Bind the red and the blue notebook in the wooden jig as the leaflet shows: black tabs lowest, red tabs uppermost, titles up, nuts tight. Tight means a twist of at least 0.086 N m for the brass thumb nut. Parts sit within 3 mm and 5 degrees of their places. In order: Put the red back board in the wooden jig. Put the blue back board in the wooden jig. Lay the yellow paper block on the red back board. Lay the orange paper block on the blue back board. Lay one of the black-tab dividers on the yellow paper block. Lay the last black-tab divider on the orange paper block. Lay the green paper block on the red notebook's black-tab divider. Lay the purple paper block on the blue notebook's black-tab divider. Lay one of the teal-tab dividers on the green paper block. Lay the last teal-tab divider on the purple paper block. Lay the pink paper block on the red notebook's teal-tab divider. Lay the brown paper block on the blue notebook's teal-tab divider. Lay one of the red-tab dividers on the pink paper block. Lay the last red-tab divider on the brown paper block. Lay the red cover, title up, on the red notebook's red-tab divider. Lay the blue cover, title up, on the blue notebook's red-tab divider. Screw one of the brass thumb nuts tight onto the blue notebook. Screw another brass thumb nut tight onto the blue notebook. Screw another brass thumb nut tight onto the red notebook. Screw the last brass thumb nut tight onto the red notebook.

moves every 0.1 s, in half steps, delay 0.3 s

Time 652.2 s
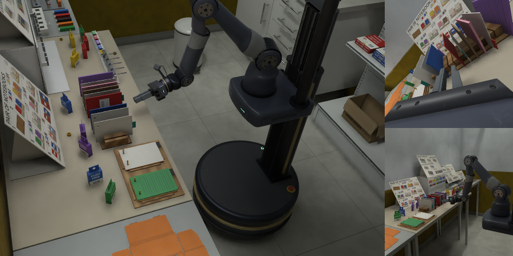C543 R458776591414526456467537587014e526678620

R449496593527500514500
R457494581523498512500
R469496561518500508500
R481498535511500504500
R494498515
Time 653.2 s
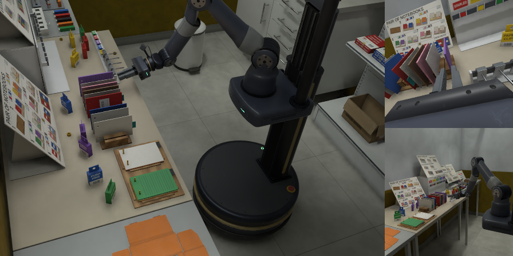C543 R440775624411525463462500593014e524682639

hold
hold
R503498499
R504498498
hold
R501500498
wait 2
R488498497501500503500
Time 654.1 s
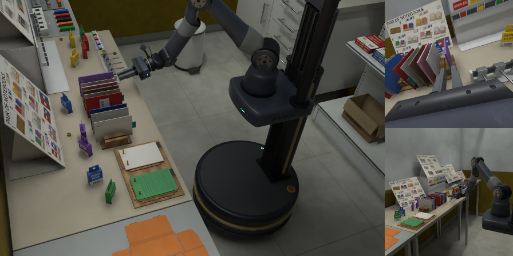C543 R440775623410525463462501593014e524682639

R475500495
R467500490
R464500486
R468498488
R476498490
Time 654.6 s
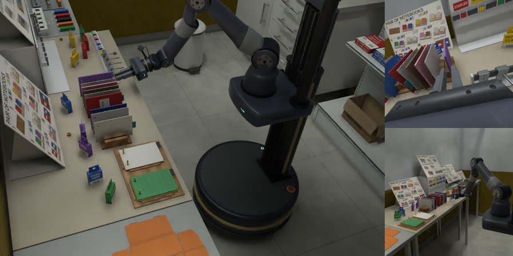C543 R436775623410524463462500593014e523683638

R487498495
hold
hold
R502498501500502500486
hold
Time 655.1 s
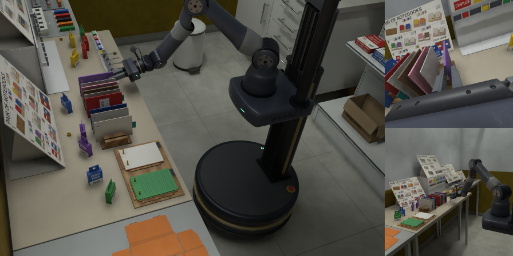C543 R429775620410525463462500593014e521686635

R503498499500500500500
hold
hold
hold
R515482506
R528466512
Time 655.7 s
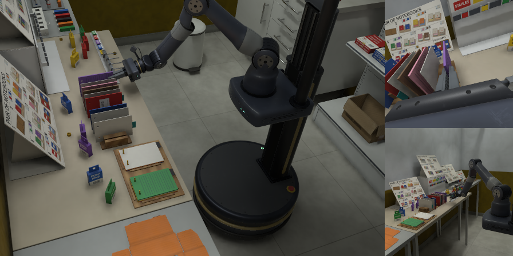C543 R429775620410525464463500593005e521685635

R537454515
R537450512
R531432511
R521414508
R518398501498500499500
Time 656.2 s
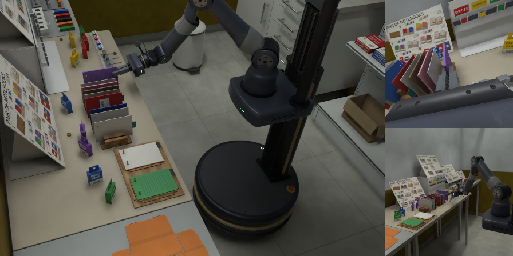C543 R436766623410525464463500593004e528677637

R518402490494500499500
R527436462482500494500
R534480434469498489500
R538502420464500486500
R540508417463500485500
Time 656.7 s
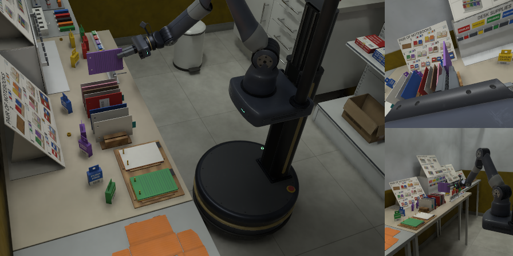C543 R441745622410525463463504593004e542663635

R540508421464498486500
R540506421463498488500
R541506419463500488500
R540508421464500486500
R540508421464500486500
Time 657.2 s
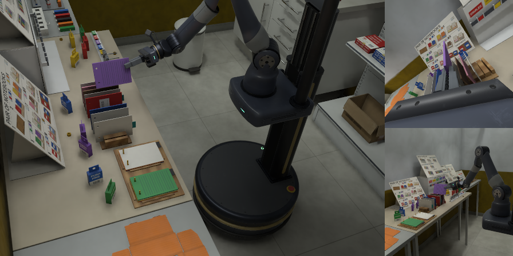C543 R451746601414523455466539585004e545659626

R541506419463500485500
R540506421464498486500
R540506421463498488500
R540506421463500488500
R539506423464500486500
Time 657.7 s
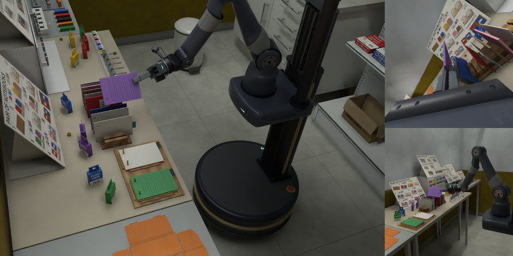C543 R463748576417518447474572565004e545660614

R540506421463500485500
R540508421464498486500
R540510421463498488500
R538518425463500488500
R536540428466500487500
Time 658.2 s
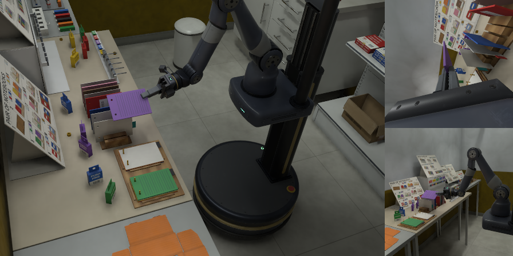C543 R474750555419510442486592536004e545664599

R533564433469500489500
R525582445474500489500
R519588460481500493500
R514572473487498495500
R510552483490498497500
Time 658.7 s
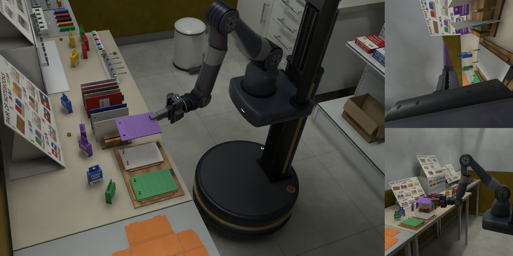C543 R482761537420502441496600509004e542674583

R506526494
hold
hold
hold
hold
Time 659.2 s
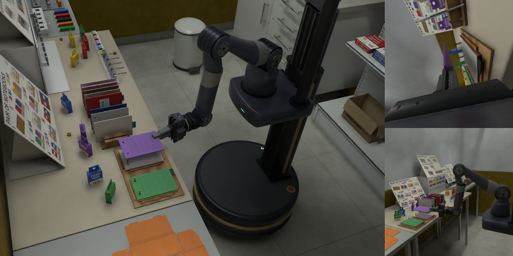C543 R485776531420500440500600499004e536692571

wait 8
R499516502500502500500
R499532502
R500534500
R500526500
R501522503
R501518503501500498500
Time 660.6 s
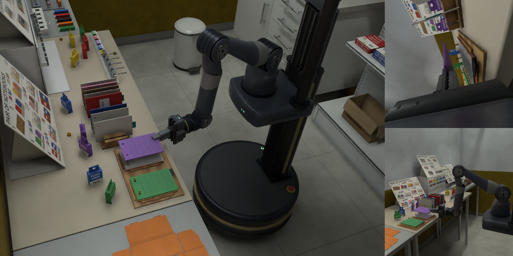C543 R484781531420500441500600500004e534697569

R499510502502500492500
R500504500505500487500
R501500503505500487500
R501498503504500489500
R501498503502500492500
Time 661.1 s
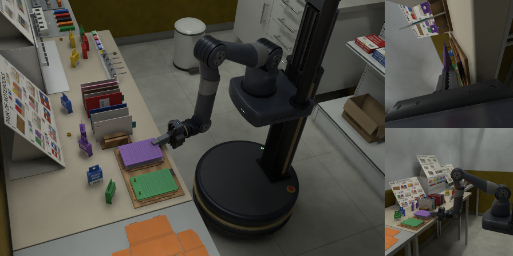C543 R484786531420503441503600501004e533700568

hold
hold
hold
hold
R502498501500500500510
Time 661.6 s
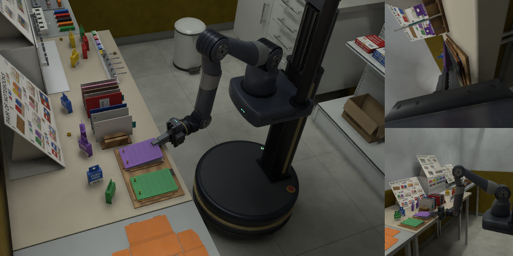C543 R484786531420512441511599504004e535695570

hold
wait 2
R509498505
R525498513
R536494517
R541490517503500502500
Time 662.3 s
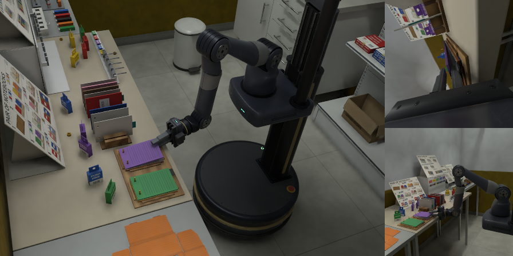C543 R484786531420512441512599504015e535695570

R535480516510500506500
R522466513522498510500
R508462514529498515500
R495472516530498516500
R485484517533498515500
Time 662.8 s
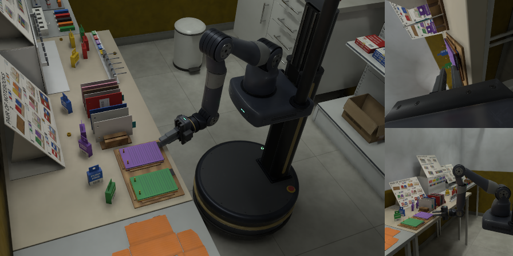C543 R492784535420513441510599508014e538692568

R479492516533498515500
R477494519533498515500
R477496519533498515500
R477496519532498517500
R475496518532498517500
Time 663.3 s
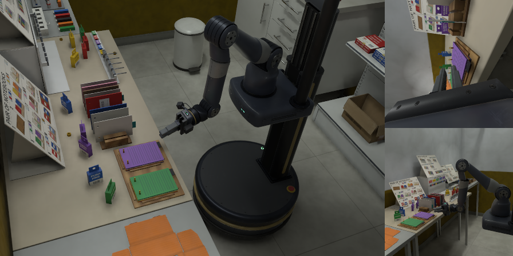C543 R491778538419518444496593537014e541683574

R477496519533498515500
R477496519533498515500
R476496521533498515500
R477496519533498515500
R477496519533498515500
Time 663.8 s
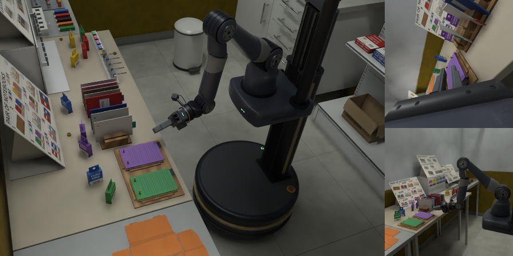C543 R484777543417522449482576563014e540680578

R477496519533498515500
R477494519532498517500
R477494519532498517500
R477496519533498515500
R477496519533498515500
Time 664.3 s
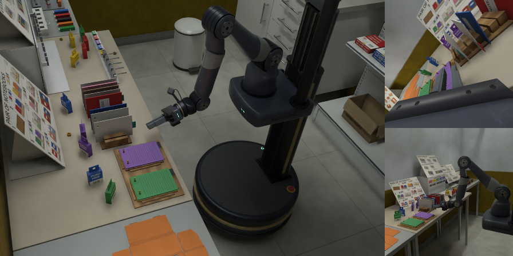C543 R477776548414525455470546584014e538678583

R477494519531498514500
R478494517529498515500
R482494515525498513500
R486496512520498509500
R492498509513500505500
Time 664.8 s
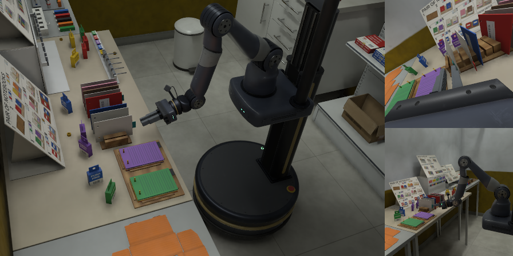C543 R471775552412526461464517592014e537678585

R497500505505500503500
hold
R502498501
hold
hold
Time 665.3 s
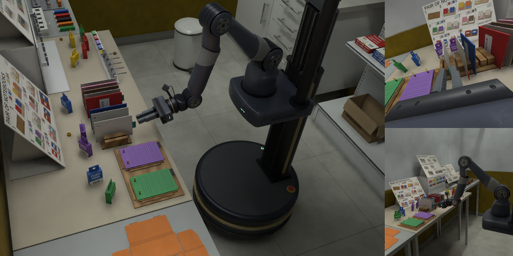C543 R467775555410525464463500593014e536678586

hold
R490496494
R478496487498500499500
R470496484
R468498488
R471498490
R475498492
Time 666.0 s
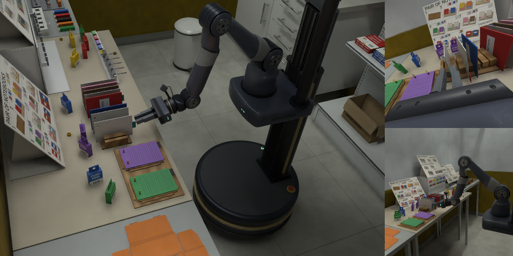C543 R465774553410525464463500593014e536678586

R486496496
hold
hold
R502498501500500500486
hold
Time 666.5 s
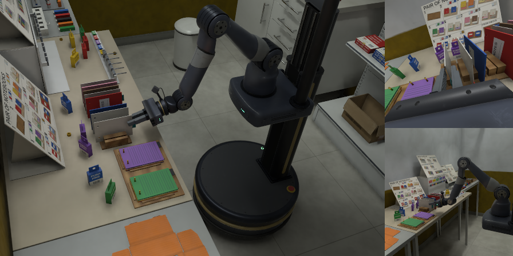C543 R458774550410525464463501593014e534680586

hold
R501498503
hold
hold
hold
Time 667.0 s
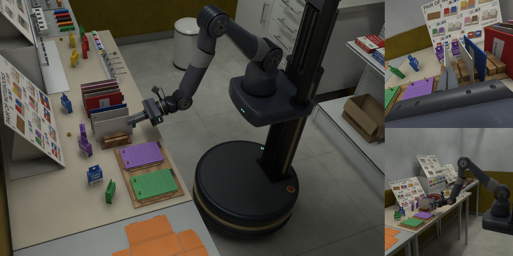C543 R458774550410525464463501593001e535680586

hold
R515482506
R528466512
R536458514
R537454515
R536446510494500499500
R536440503487500495500
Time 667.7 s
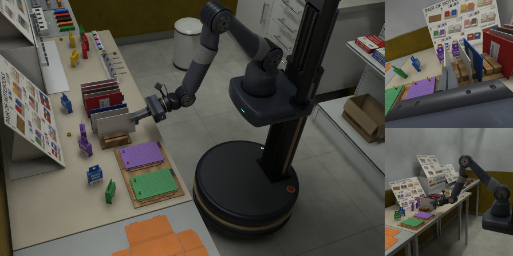C543 R462770551410525464463501593001e537676587

R528460491476500490500
R523482481468500488500
R520492474464500486500
R517492475464500486500
R519494476464500486500
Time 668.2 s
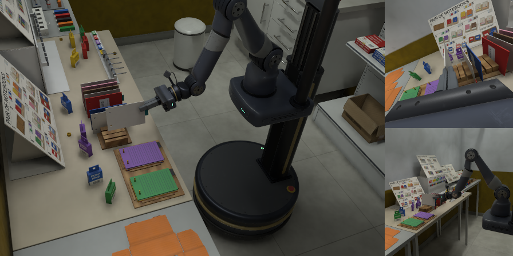C543 R471758551412524460463518591001e548665591

R520494474463500488500
R520494474463500488500
R519492476464498486500
R519492476464498486500
R519492476464500486500
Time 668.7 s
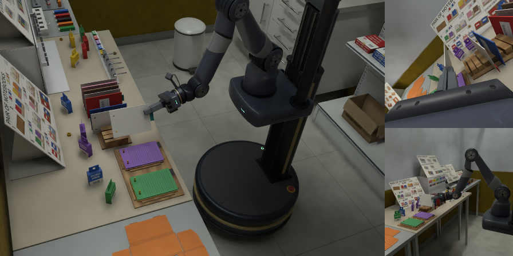C543 R475756544414521453467549581001e549664590

R521496473464500486500
R522498467463500485500
R523506460464500486500
R527516451464500486500
R530528437463500488500
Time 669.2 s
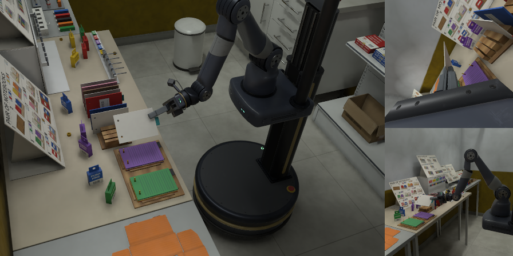C543 R481755536418515445477579556001e550666585

R536540424463500488500
R538550416466500487500
R540552412464498486500
R539550414466498487500
R535546421468500488500
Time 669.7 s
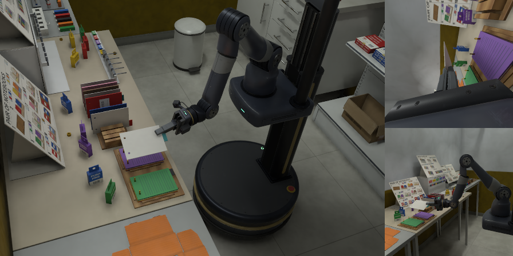C543 R490764517419507442489596527001e551678568

R530538437474500489500
R521528457481500493500
R509510480
hold
R501498503
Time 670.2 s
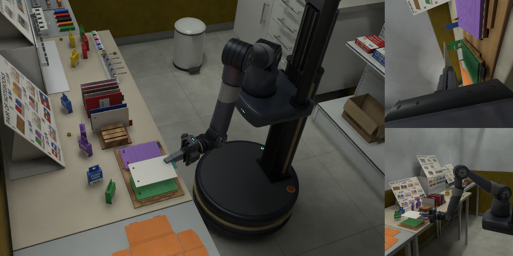C543 R498775499420500440499600502001e556692554

hold
hold
hold
R501498503498500499500
hold
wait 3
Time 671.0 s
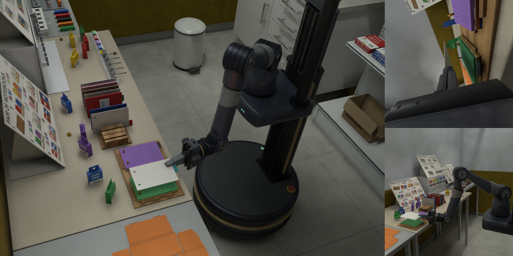C543 R499776497420499440500600499001e557695552

R501518503
R501536503
R501538503501500498500
R501528503502500497500
R499516502502500492500
R499508502505500487500
